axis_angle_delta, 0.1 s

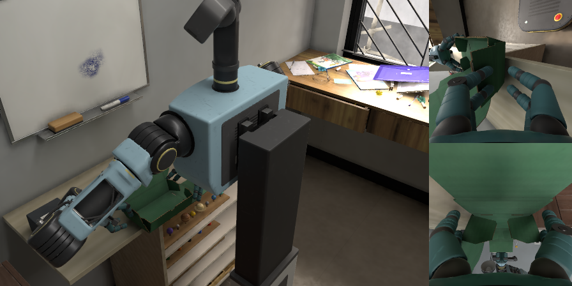R 341 -100 877, 1 73 -68, -100 1 0, 112, tips 19 -72 127, 19 74 126, -19 78 123, -19 -77 125. L 340 173 934, -2 -67 -74, 2 74 -67, 24, tips 19 20 131, 19 -20 131, -19 -20 131, -19 19 131. Base. Camera -526 713 1865, 55 -63 -55, -76 -65 0

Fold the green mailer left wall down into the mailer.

right position: -0.2 0.0 0.0; rotation: 0.89 -0.16 0.44 0.1; thumb: 0.0 0.1 0.1; index: 0.0 -0.4 0.1; middle: 0.0 -0.4 0.2; ring: 0.0 0.5 0.3
left position: 0.0 -1.3 0.6; rotation: -0.98 -0.19 0.01 1.4; gripper: 2.4; thumb: 0.0 0.0 0.0; index: 0.0 0.0 0.0; middle: 0.0 0.0 0.0; ring: 0.0 0.0 0.0
